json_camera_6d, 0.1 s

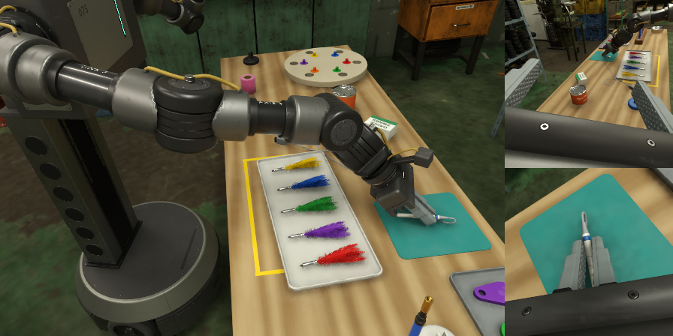R 337 90 699, 74 63 25, -29 63 -72, 10. L 23 -543 1049, 50 58 -65, -80 59 -10, 110. Base. Camera 1337, -7 -77 -64
{"right": {"position": [0.337, 0.090, 0.699], "rotation": [0.609, -0.461, -0.645, -0.289, 0.628, -0.722], "gripper": 0.010}, "left": {"position": [0.023, -0.543, 1.049], "rotation": [-0.324, -0.568, -0.757, -0.804, 0.587, -0.096], "gripper": 0.110}, "base": [0.000, 0.000, 0.000]}

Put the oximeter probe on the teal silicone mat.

{"right": {"position": [0.333, 0.078, 0.690], "rotation": [0.609, -0.462, -0.645, -0.288, 0.628, -0.722], "gripper": 0.027}, "left": {"position": [0.023, -0.543, 1.049], "rotation": [-0.324, -0.568, -0.757, -0.804, 0.587, -0.096], "gripper": 0.110}, "base": [0.000, 0.000, 0.000]}
